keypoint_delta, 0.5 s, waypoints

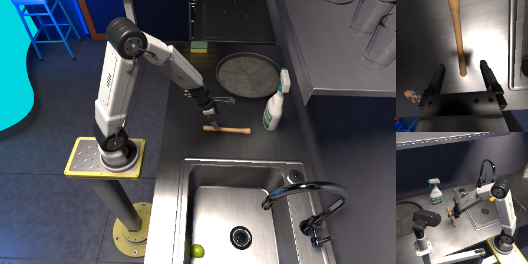R 81 802 646, 41 91 -2, -11 3 -99, 68. Camera 896, 1 81 58, 100 -1 0

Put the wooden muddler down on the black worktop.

R490466493500497504500501505
